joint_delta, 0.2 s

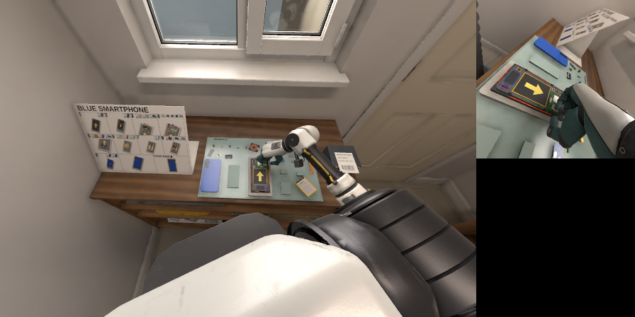R joints -6 39 107 66 -71 -49, 372 -313 38, 0 0 -100, 55 84 0, 7, tips 18 31 106, 18 62 108, 6 43 74, -10 41 65, -21 39 59. Torso joints 380. Base. Camera 64 -32 708, 49 -21 -85, -39 -92 0

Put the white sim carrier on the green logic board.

R504491505486502518501t500499500i500501500m500500500r500500500l501500500 B500500500
